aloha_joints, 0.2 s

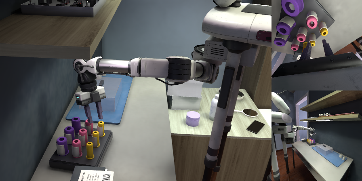R joints -92 111 99 88 77 98 -153, 557 437 930, -27 11 -96, -35 -94 -1, 38. Torso joints 571. Base. Camera -20 1201 1555, 41 -79 -46, -88 -47 3
[-1.598, 1.941, 1.723, 1.535, 1.337, 1.705, -2.664, 0.35, 0.571, 0.000, 0.000, 0.000]

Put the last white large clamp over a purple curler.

[-1.529, 1.944, 1.681, 1.633, 1.349, 1.700, -2.621, 0.50, 0.570, 0.000, 0.000, 0.000]
